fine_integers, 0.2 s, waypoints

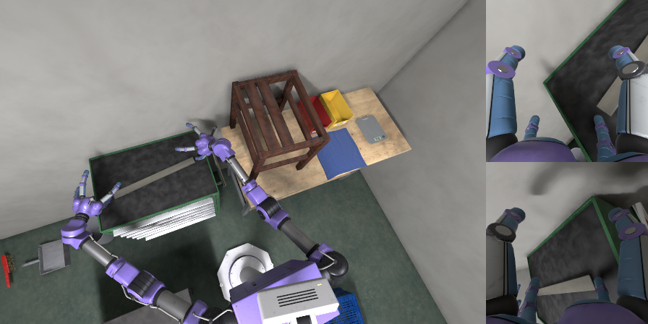R 924 82 93, 63 47 -61, -72 6 -69, 195, tips 0 -110 179, 110 0 179, 0 109 179, -110 0 179. L 834 635 111, 84 -35 -42, -30 -94 17, 195, tips 0 110 179, 110 0 179, 0 -110 179, -108 0 180. Camera 280 141 1355, 30 -22 -93, -39 -92 9
92417,8185,9283,-16997,14623,-2335,19540,0,-10965,17891,10953,-1,17893,4,10905,17909,-10952,-1,17893,83358,63523,11134,23991,-2388,14792,19540,0,10966,17890,10984,0,17878,0,-10982,17879,-10835,-5,17951

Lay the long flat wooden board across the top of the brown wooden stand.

92466,8357,9286,-17077,14499,-2385,19540,0,-10955,17894,10935,-1,17901,79,11058,17852,-10935,-1,17901,83435,63160,11033,23990,-2394,14802,19540,0,10979,17881,10987,0,17877,0,-10987,17877,-11303,-9,17764
